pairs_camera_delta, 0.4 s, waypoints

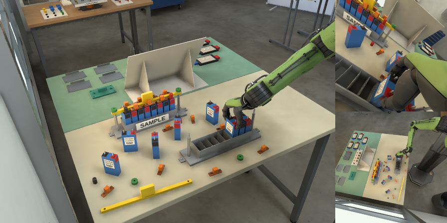R 262 41 1209, 5 78 62, -45 -54 71, 50, tips 14 14 124, 23 79 125, 6 79 125, -10 43 56. Base. Camera 879, -4 -80 -60

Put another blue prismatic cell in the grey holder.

position x=+0 y=+7 z=+6 rotation rx=-0.2 ry=+0.3 rz=-0.4 grip=-15 thumb thumb_x=+2 thumb_y=+32 thumb_z=-8 index index_x=-2 index_y=-17 index_z=-3 middle middle_x=+0 middle_y=-18 middle_z=-5 ring ring_x=+0 ring_y=+0 ring_z=+0 | base forward=+0 left=+0 turn_left=+0.0
